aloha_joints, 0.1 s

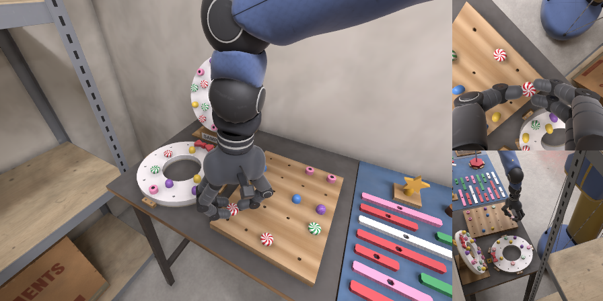R joints 99 22 -115 115 -67 -2 56, 628 -26 873, 1 1 -100, -58 82 0, 15, tips 0 -20 158, 15 19 161, -15 17 160. Torso joints 730. Base. Camera 366 -138 1263, 70 34 -62, 43 -90 -1
[1.720, 0.391, -2.001, 2.015, -1.172, -0.041, 0.973, 0.10, 0.000, -0.020, 0.158, 0.015, 0.019, 0.161, -0.015, 0.017, 0.160, 0.730, 0.000, 0.000, 0.000]

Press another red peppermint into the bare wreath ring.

[1.714, 0.308, -1.978, 1.966, -1.179, -0.019, 1.012, 0.00, 0.000, -0.012, 0.154, 0.015, 0.010, 0.156, -0.015, 0.011, 0.157, 0.730, 0.000, 0.000, -0.001]
